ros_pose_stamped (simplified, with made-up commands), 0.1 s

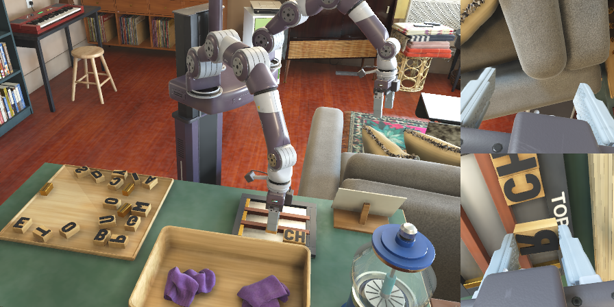R 511 -365 80, 2 -5 -100, 44 -90 5, 49. L 569 235 258, 16 0 -99, 0 -100 0, 94. Base. Camera 974 -1157 895, -53 66 -54, 77 64 3
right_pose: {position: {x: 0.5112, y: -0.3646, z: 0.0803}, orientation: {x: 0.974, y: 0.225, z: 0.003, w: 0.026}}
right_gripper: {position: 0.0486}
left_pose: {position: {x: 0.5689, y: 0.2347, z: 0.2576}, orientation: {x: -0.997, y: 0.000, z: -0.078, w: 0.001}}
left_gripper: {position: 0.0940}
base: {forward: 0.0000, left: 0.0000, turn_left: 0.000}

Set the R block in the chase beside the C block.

right_pose: {position: {x: 0.5246, y: -0.3563, z: 0.0672}, orientation: {x: 0.968, y: 0.251, z: 0.007, w: 0.028}}
right_gripper: {position: 0.0394}
left_pose: {position: {x: 0.5687, y: 0.2346, z: 0.2577}, orientation: {x: -0.997, y: 0.000, z: -0.078, w: 0.001}}
